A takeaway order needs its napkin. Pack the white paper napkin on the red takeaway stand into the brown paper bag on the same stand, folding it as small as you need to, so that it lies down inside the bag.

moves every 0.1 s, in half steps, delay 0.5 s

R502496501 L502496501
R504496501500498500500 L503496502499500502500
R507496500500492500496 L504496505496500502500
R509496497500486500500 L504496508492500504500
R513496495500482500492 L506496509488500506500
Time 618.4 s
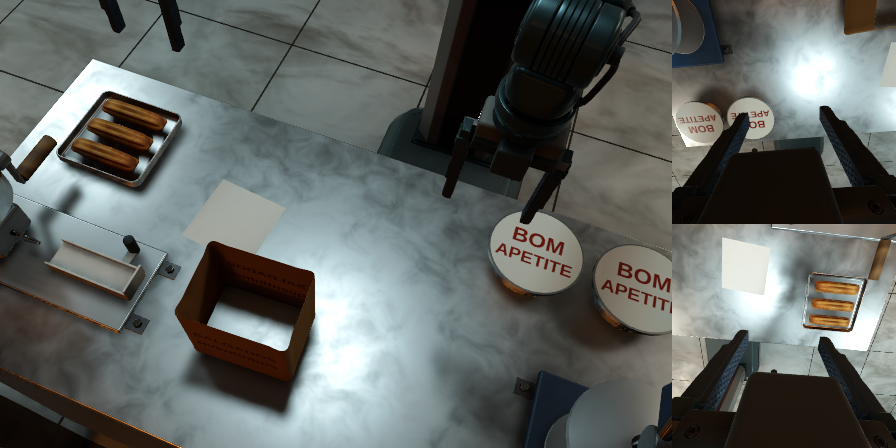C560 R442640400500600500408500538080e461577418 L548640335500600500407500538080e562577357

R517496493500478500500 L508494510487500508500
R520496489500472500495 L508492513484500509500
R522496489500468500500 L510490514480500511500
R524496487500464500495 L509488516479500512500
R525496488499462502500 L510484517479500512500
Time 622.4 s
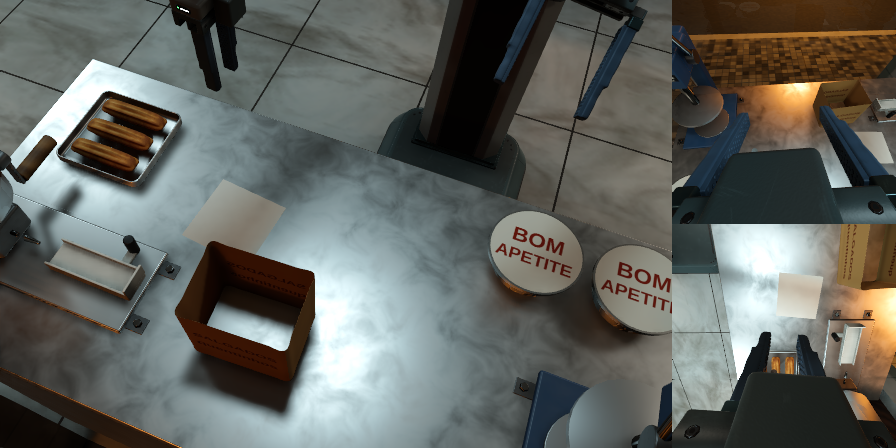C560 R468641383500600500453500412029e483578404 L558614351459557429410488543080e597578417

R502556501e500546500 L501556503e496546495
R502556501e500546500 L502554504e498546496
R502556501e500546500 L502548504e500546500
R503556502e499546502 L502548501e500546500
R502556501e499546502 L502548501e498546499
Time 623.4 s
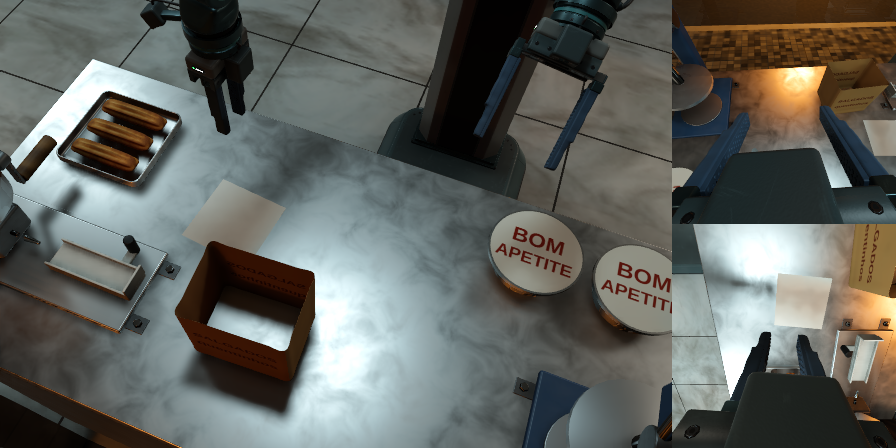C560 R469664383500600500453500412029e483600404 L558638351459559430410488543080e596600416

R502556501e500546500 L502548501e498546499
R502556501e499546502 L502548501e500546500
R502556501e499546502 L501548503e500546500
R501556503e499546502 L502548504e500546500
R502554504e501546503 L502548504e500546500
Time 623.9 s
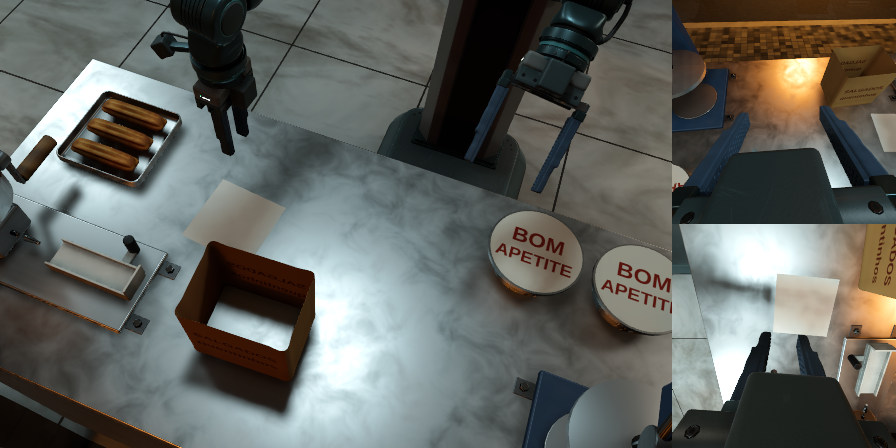C560 R468677383500600500453500412029e483612404 L558651351459559430410488543080e597612416

R502556504e499546502 L502548501e500546500
R502554501e500546500 L502546501e500546500
R502554501e500546500 L502546501e500546500
R502556501e500546500 L502548501e500546500
R502556501e499546502 L501550503e498546499
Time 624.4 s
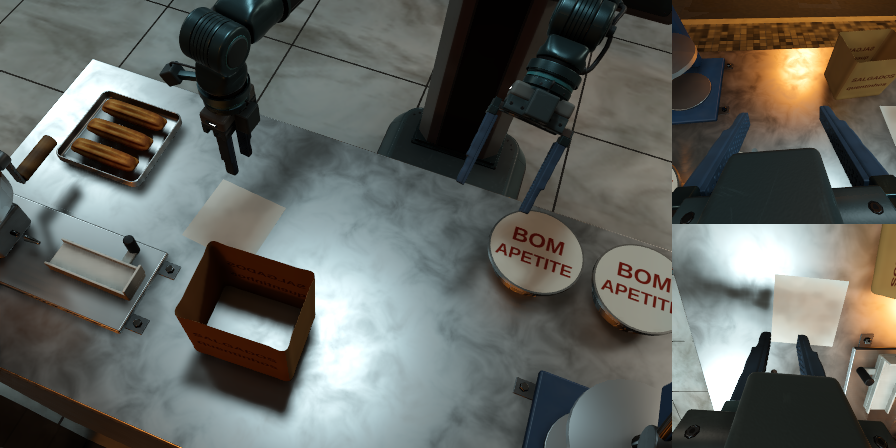C560 R468689383500600500453500412029e483625404 L558663351459559430410488543080e596625417

R502556501e499546502 L502550504e500546500
R501554503e499546502 L502546504e500546500
R501552503e499546502 L502544501e502546501
R502546501e499546502 L502538501e501546503
R502536501e500538500 L502530501e502538504
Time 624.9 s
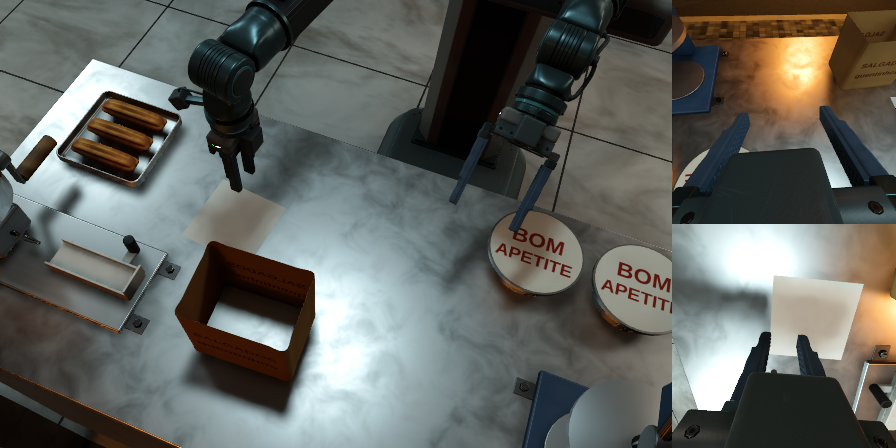C560 R469702383500600500453500412029e483637404 L558676351459559430410488543080e597637416

R502522501e500526500 L502520501e501526503
R501508503e499512502 L501508503e500512500
hold
R502498501
hold
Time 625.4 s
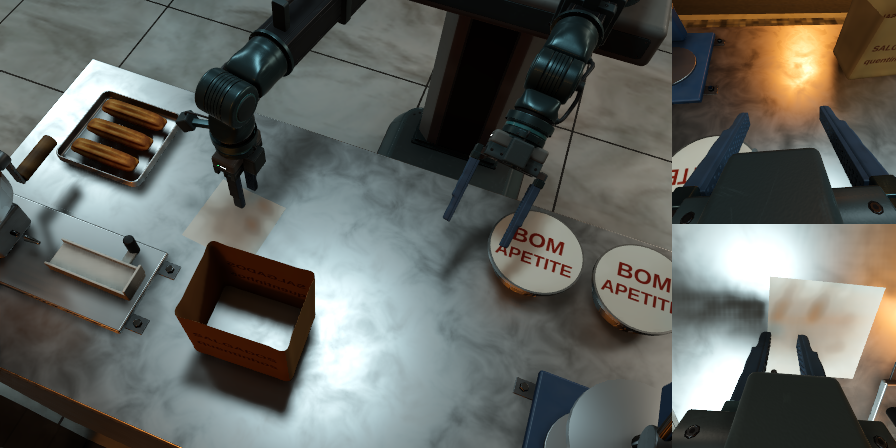C560 R468714383500600500453500412029e483650404 L558687351459557429410488543080e597650417

R502498501 L502498501
hold
hold
R501502503 L502502501
R501506503 L502506501
R502506501 L502506501
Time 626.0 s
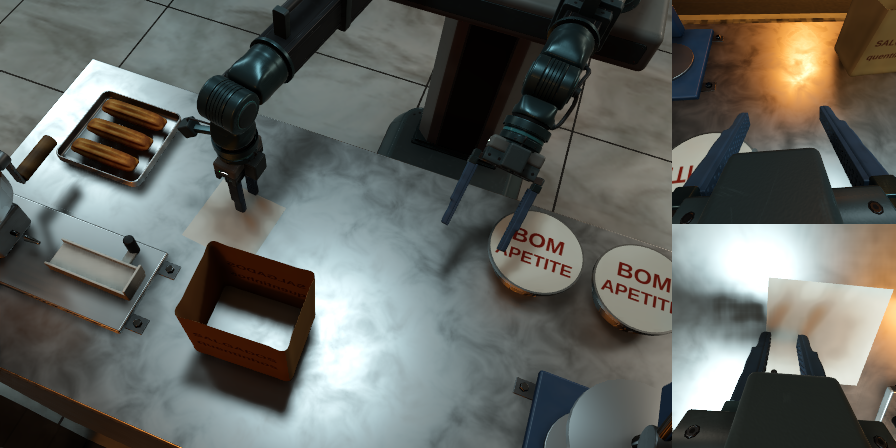C560 R468716383500600500453500412029e483653404 L558689351459557429410488543080e597653417

hold
R502498501500500500497
hold
hold
R502498501500500500508
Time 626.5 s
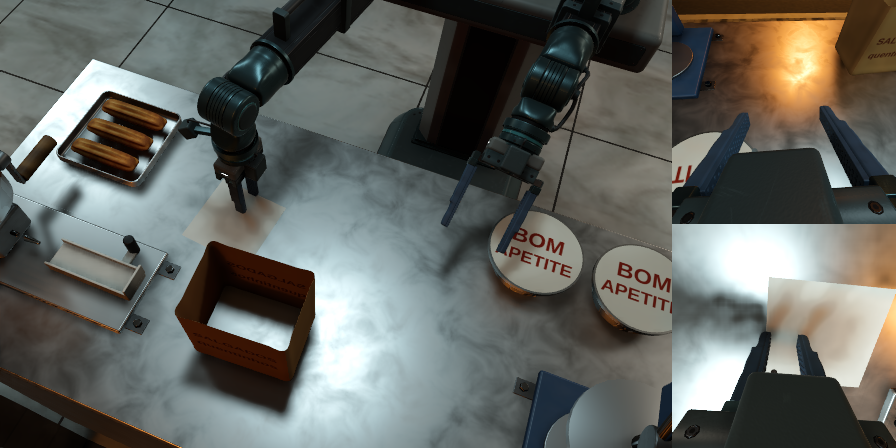C560 R468717383500600500453500412029e483654404 L558691351459557429410488543080e597654417

hold
hold
R502498501500498500494
hold
hold
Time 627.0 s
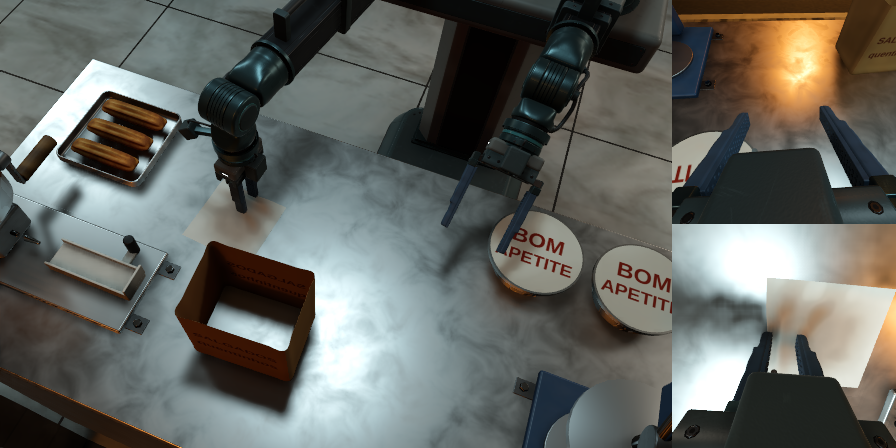C560 R468718383500600500453500412027e483655404 L558691351459557429410488543080e597655417

hold
R502498501500500500494
hold
R502498501500500500495
hold
R501498503501500498497
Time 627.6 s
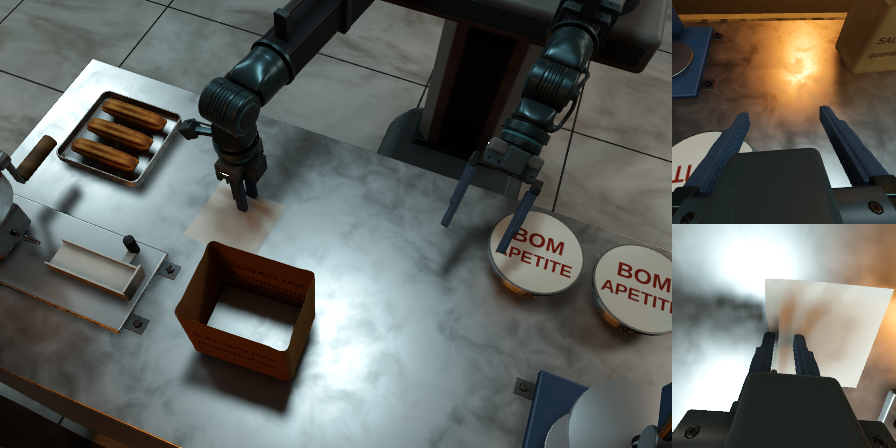C560 R469718383500600500454500411021e483655404 L558691351459557429410488543080e597655417

hold
R500498500500500500497
hold
hold
hold
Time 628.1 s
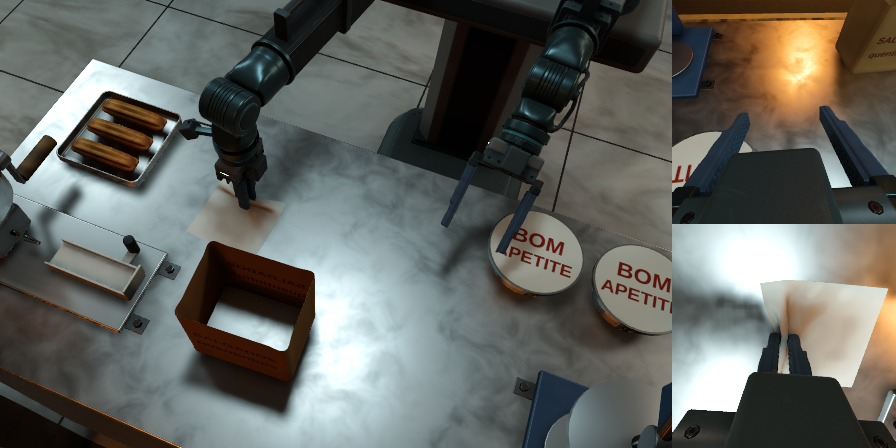C560 R469718383500600500454500411010e484655404 L558691351459557429410488543080e597655417

R502498501492500504500
R502496501482500509504
R501492503473500515500
R501486503467500516500
R501480503466500518500
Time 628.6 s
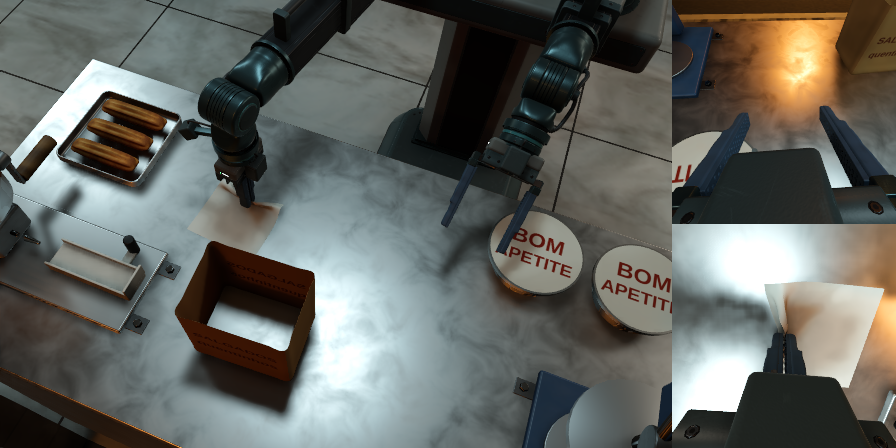C560 R469718383500600500454500411002e483655404 L558691351459557429410488543080e597655417

R502472501465500519500
R500466500462500520500
R500460500463500518500
R500456500465500519500 L501496503
R501450498465500519500
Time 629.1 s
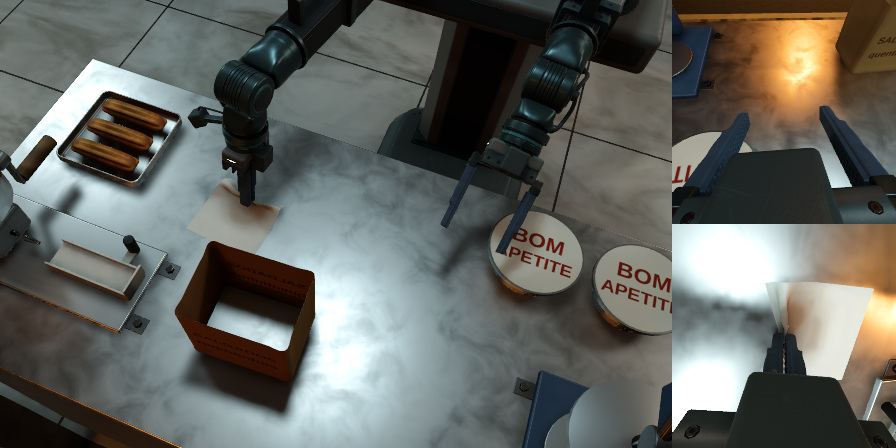C560 R469717383491598483454481413002e489655414 L558691351459557429410488543080e597655417

R501444498463500518500
R499438497463500518500
R496436495465500519500
R496438495469502517500
R497448493474500513500
